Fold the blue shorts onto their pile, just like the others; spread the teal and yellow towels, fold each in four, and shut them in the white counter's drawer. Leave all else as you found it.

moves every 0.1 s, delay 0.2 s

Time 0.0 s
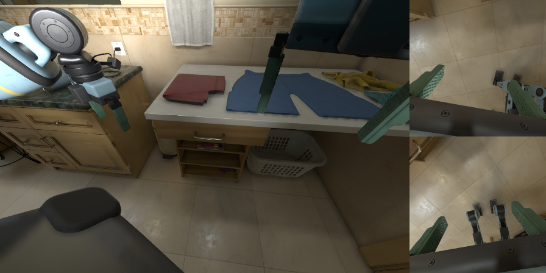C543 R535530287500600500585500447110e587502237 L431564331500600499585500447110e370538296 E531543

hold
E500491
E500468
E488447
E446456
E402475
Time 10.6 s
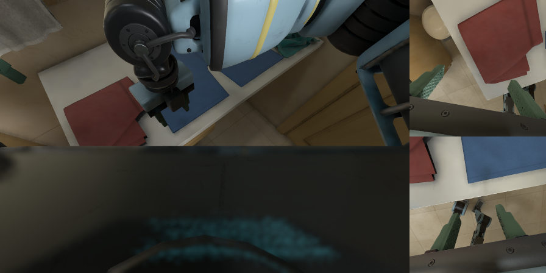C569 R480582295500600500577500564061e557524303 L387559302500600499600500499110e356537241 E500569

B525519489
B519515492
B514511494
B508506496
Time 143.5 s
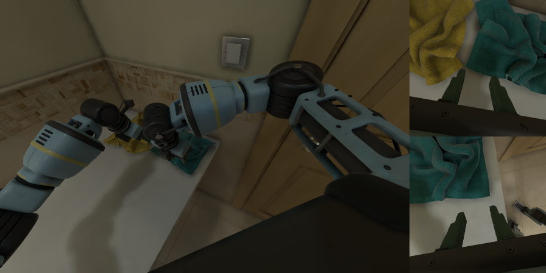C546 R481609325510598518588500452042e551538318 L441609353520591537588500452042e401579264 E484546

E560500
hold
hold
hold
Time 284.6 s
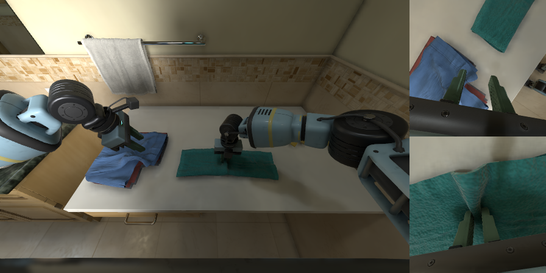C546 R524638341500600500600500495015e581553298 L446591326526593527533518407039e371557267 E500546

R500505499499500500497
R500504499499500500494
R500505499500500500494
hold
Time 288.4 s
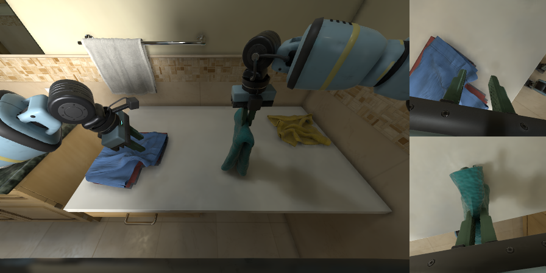C546 R537577338506600499600494499010e594522290 L446591326526593527533518407039e370557267 E500546

R502498500
hold
hold
hold
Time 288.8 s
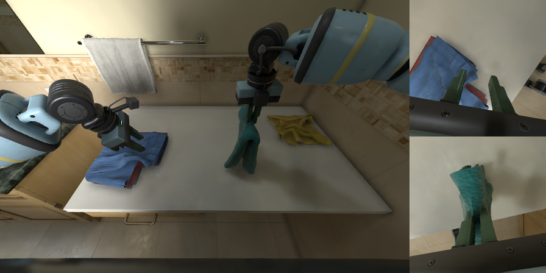C546 R539575337507600499600493500010e595520289 L446591325526593527533518407039e371557267 E500546

hold
hold
hold
hold
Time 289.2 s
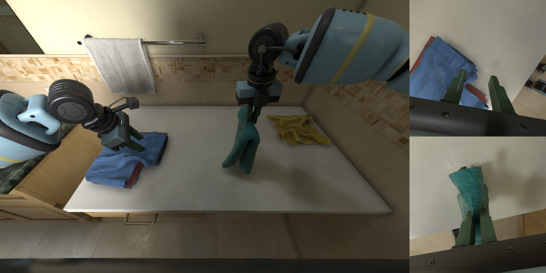C546 R539575337507600499600493500010e595520289 L446591325526593527533518407039e370557267 E500546

hold
hold
hold
hold
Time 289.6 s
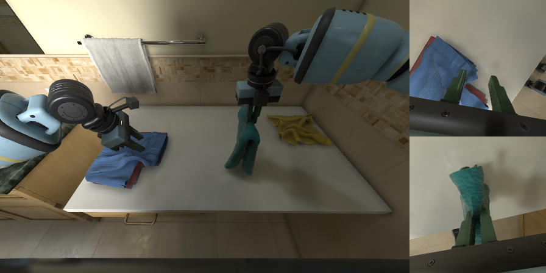C546 R539575337507600499600493500010e595520289 L446591325526593527533518407039e370557267 E500546

hold
hold
hold
hold
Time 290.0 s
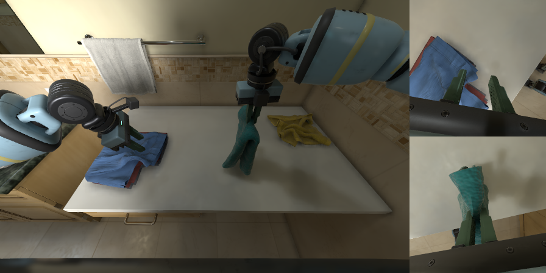C546 R539575337507600499600493500010e595520289 L446591325526593527533518407039e370557267 E500546

hold
hold
hold
hold
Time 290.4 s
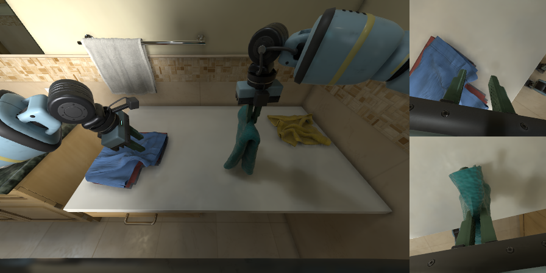C546 R539575337507600499600493500010e595520289 L446591325526593527533518407039e370557267 E500546

hold
hold
hold
hold
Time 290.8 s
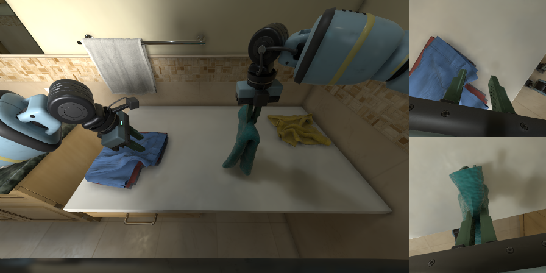C546 R539575337507600499600493500010e595520289 L446591325526593527533518407039e370557267 E500546

hold
hold
hold
hold
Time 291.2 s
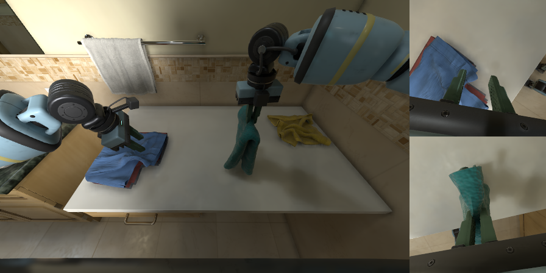C546 R539575337507600499600493500010e595520289 L446591325526593527533518407039e370557267 E500546

hold
hold
hold
hold
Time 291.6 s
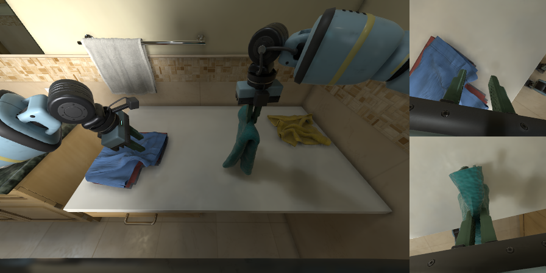C546 R539575337507600499600493500010e595520289 L446591325526593527533518407039e370557267 E500546

hold
hold
hold
hold
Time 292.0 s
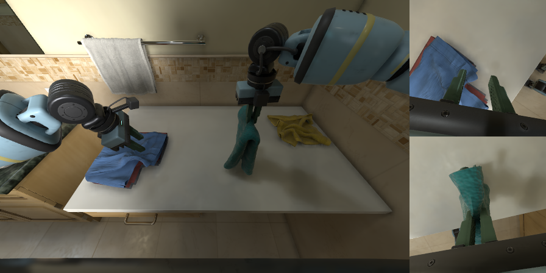C546 R539575337507600499600493500010e595520289 L446591325526593527533518407039e370557267 E500546

hold
hold
hold
hold
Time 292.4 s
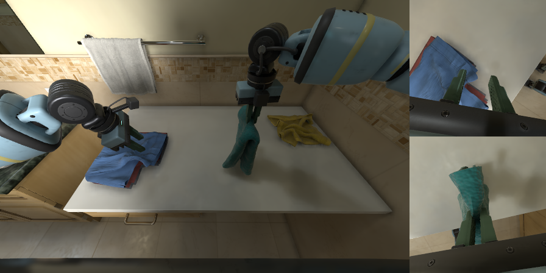C546 R539575337507600499600493500010e595520289 L446591325526593527533518407039e370557267 E500546

hold
hold
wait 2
R495499496
R490498491
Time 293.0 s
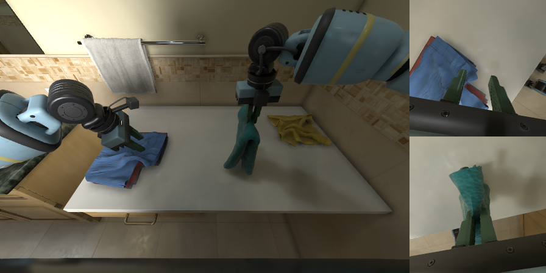C546 R539575337507600499600493500010e595520289 L446591325526593527533518407039e370557267 E500546

R485497486500500501500
R481498483
R481498482500500501500
R481499481
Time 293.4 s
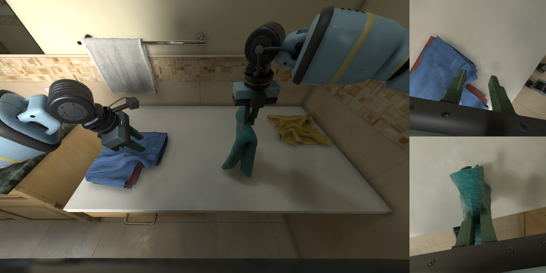C546 R534574333506600499600494500010e594519290 L446591326526593527533518407039e371557267 E500546

R482499481500500501500
R483499480500500502500
R483501479500500502500
R483503478500500502500e496496500
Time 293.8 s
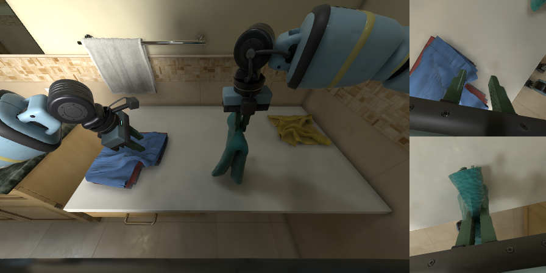C546 R525574325505600500600495499010e592518290 L446591325526593527533518407039e371557267 E500546

R484507478500500502500e497497500
R487511480500500503500
R495514487500500503500
R504514495500500503500
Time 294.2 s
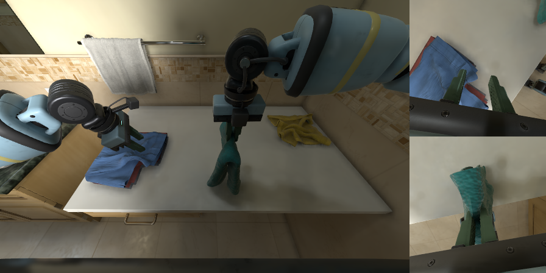C546 R518576315502600500600498500010e590518290 L446591325526593527533518407039e371557267 E500546

R515515499499500503500
R523516500500500503500
R526515500500500503500
R525512500500500503500
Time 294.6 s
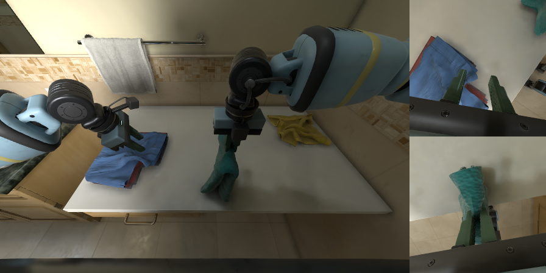C546 R522582313497600500600503499010e598522289 L446590325526593527533518407039e371557267 E500546

R524510500500500503500e526508487
R524509500500500503500e524506486
R524509501500500503500
R525510500500500503500
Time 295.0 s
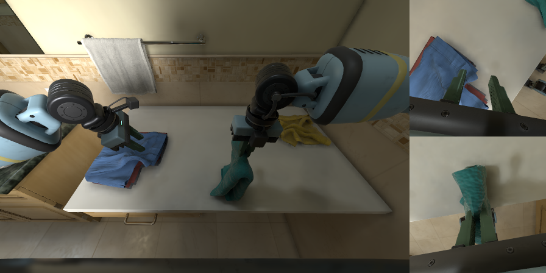C546 R533588313492600500600508499010e609527283 L446591326526593527533518407039e370557267 E500546

R524509500500500504500
R523510500500500504500
R522511501500500503500
R522512500500500503500
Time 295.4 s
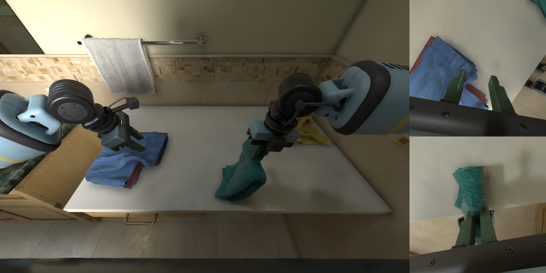C546 R543592313487599500599513499010e620532276 L446591325526593527533518407039e370557267 E500546

R522513500500500504500
R521513500500500504500e517509482
R517511500500500503500e512505486
R512508500
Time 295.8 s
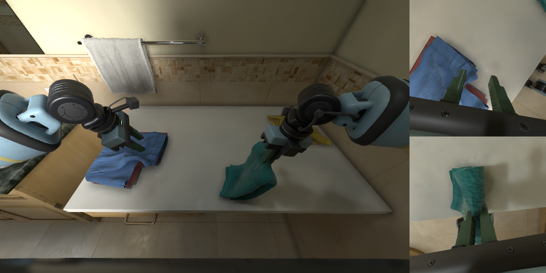C546 R553598312482598500598518499010e627536269 L446591326526593527533518407039e370557267 E500546

R506504500
R502501500
hold
R500500500500500501500
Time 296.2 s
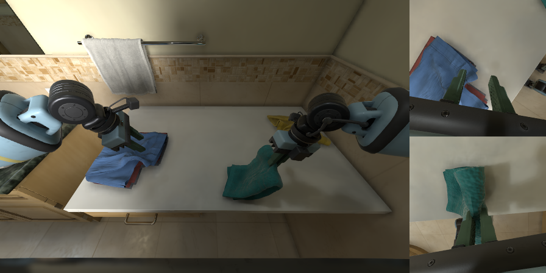C546 R557601313480598500598520500010e629538266 L446591326526593527533518407039e370557267 E500546

hold
hold
hold
hold
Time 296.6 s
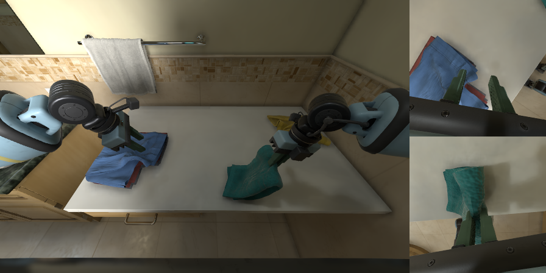C546 R557601313479598500598521500010e630538266 L446591326526593527533518407039e371557267 E500546

hold
R504503500
R508507500500500501500
R513512501500500502500
R516515501500500503500
R518517500500500503500
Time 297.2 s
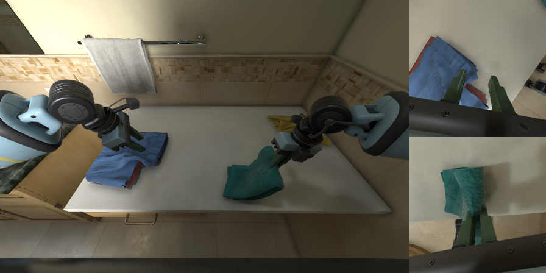C546 R561604313478598500598522500010e631540264 L446591326526593527533518407039e371557267 E500546

R517517500501500503500
R517517500501500503500
R517517500500500502500
R516518500500500502500
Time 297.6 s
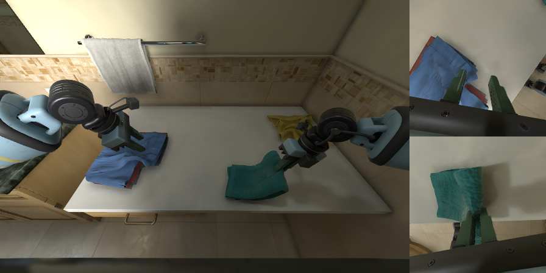C546 R568612313473596500596527500010e635544258 L446591326526593527533518407039e370557267 E500546

R515518501500500503500
R514518500500500503500
R515519500500500503500
R514519500500500503500
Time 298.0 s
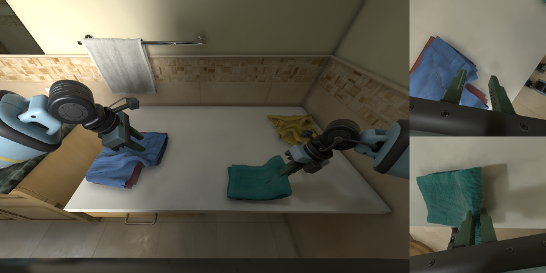C546 R575620313470595500595530500010e637547254 L446591326526593527533518407039e370557267 E500546

R514519500500500503500
R514519500500500503500e503503494
R514518501500500503500e502503496
R511515501501501503500e501504497
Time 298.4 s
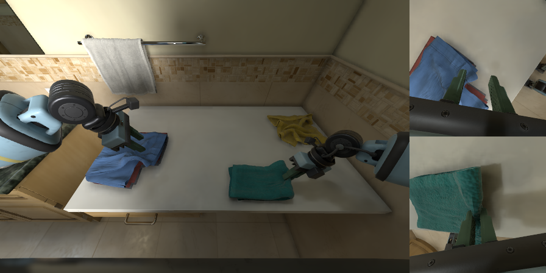C546 R581628312465594500594535500010e638550251 L446591326526593527533518407039e370557267 E500546

R508511500
R504505500
R501502500
R500500500
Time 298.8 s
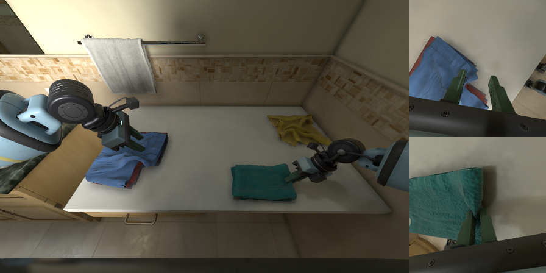C546 R585633313463593501593537500010e639551250 L446591326526593527533518407039e370557267 E500546

hold
R501499500499499500520
R502497500
R502494500
R503493500
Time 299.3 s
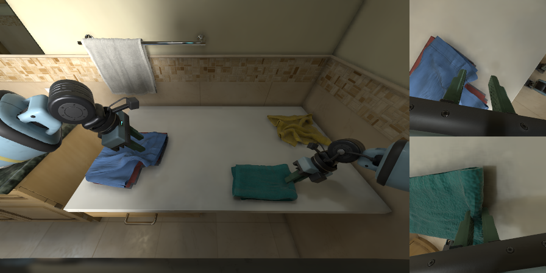C546 R586633313463593500593537500028e639551250 L446591326526593527533518407039e370557267 E500546

R503493500
R503493500
R503493500
R503493501
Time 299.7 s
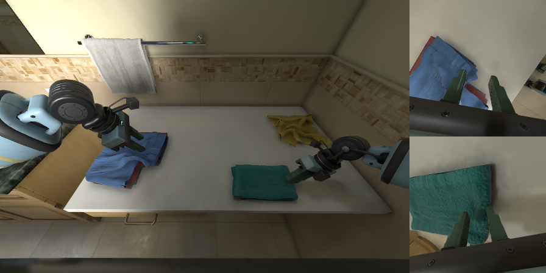C546 R587629313463593500593537500030e639550249 L446591326526593527533518407039e371557267 E500546

R502493500
R502493500
R502493500
R501495500
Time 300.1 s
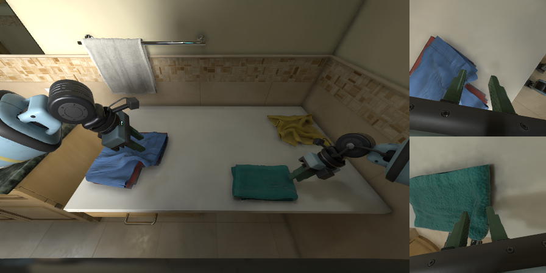C546 R588626313463593500593537500030e640549248 L446591326526593527533518407039e371557267 E500546

hold
hold
hold
R500492504500504500514
R500483508500508499500
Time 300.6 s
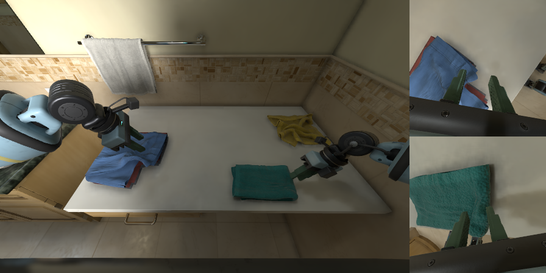C546 R588625313463593500593537500030e640549247 L446591326526593527533518407039e370557267 E500546

R501477513500511498500
R501475516500514498517
R501479519501516499500
R501486521501516500500
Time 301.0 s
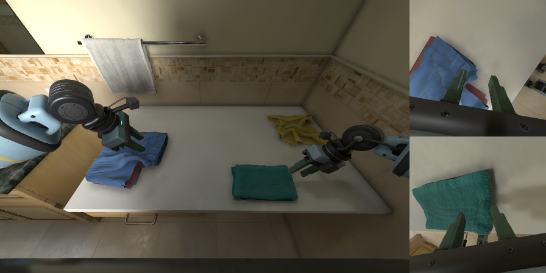C546 R588617317465593505593535488051e640547247 L446591326526593527533518407039e370557267 E500546

R503490522502516501500
R503492522502516502500
R503493523502517502500e497495507
R503494524503517502500
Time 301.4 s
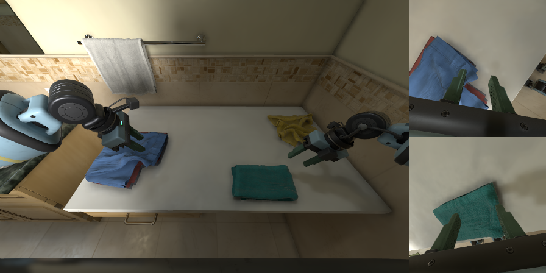C546 R589611326467593515587536466061e639546249 L446591326526593527533518407039e371557267 E500546

R505495525503516501500
R505496524502516501500
R505496525502516502500
R505497525503516502500
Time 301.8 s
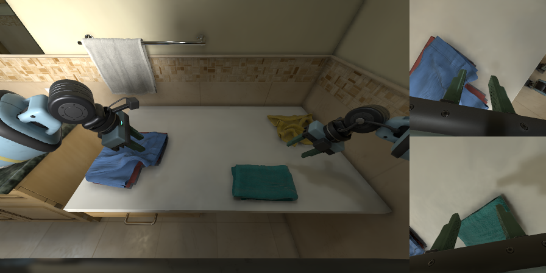C546 R591609337470592526575540447061e638544253 L446591326526593527533518407039e371557267 E500546

R504498525503516501500
R504499525503516501500
R504500525503516501500
R505501525503516501500e491496515
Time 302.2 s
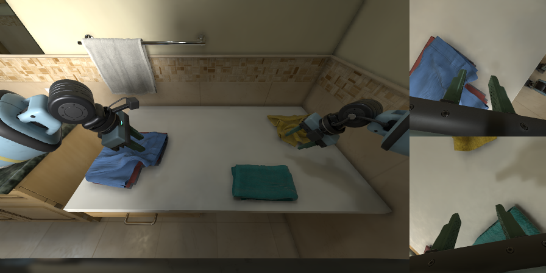C546 R593608348476590537559544432061e635544258 L446591326526593527533518407039e370557267 E500546

R505502525503516500500
R504502525503516500500
R504504525503516500500
R505505525503516500500
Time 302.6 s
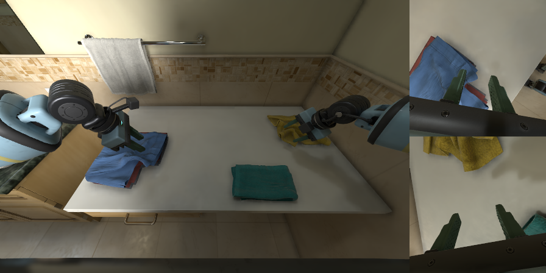C546 R595608359485588545540547421061e631543265 L446591326526593527533518407039e371557267 E500546

R505506526503516501500
R505506526503517501500
R505507526503517500500
R505507525503515500500
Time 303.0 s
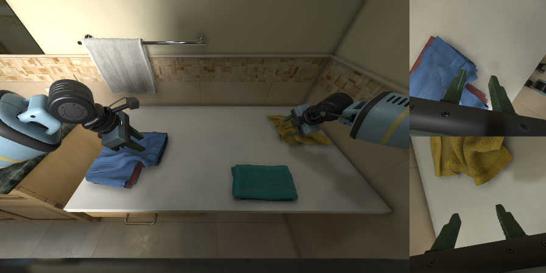C546 R597610370496586551519551416061e624545273 L446591326526593527533518407039e371557267 E500546

R503507521502512500500
R502505514502509500500
R502502507501505500500
R501501502
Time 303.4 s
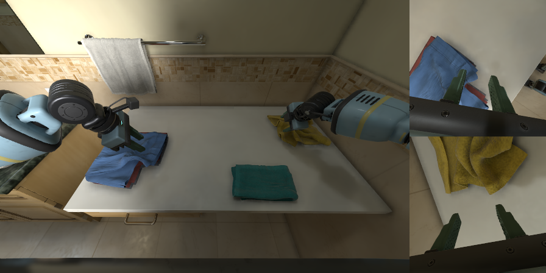C546 R599613380507584554501554416061e617547280 L446591326526593527533518407039e371557267 E500546

hold
hold
B501500500
B509498500
B524496501
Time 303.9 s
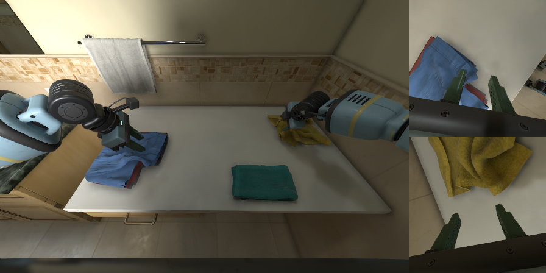C546 R599614381509584554499554416061e616547281 L446591326526593527533518407039e371557267 E500546

R501502503500500500500 B539493502
B547492502
B547492501
B539493501
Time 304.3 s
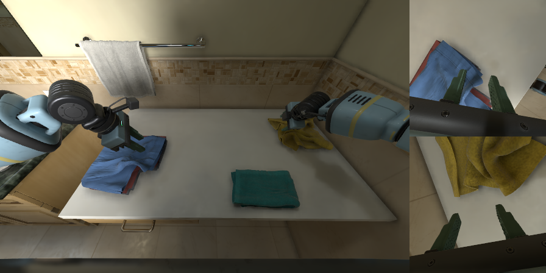C546 R600613381509583555499555416061e617547284 L446591326526593527533518407039e371557270 E500546

B525496501
hold
hold
hold
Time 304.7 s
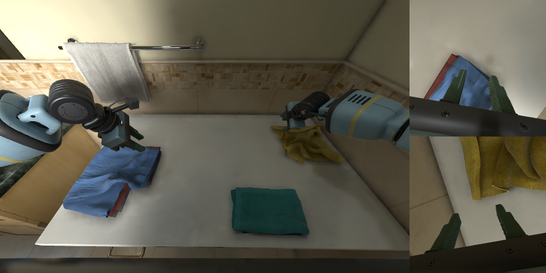C546 R599614381509584554499554416061e616547279 L446591325526593527533517407039e370557266 E500546

hold
hold
hold
hold
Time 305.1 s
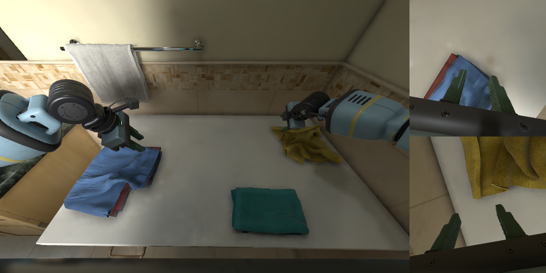C546 R599614381509583554499555416061e617547281 L446591326526593527533518407039e370557267 E500546

hold
hold
hold
R501500501500503502481
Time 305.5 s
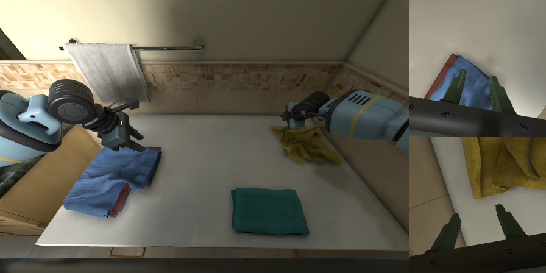C546 R599614381509583554499555416061e617547281 L446591326526593527533518407039e371557267 E500546

R501499502500507505500
R502498504499511508500
R503498505499514509500
R503498505499515510500
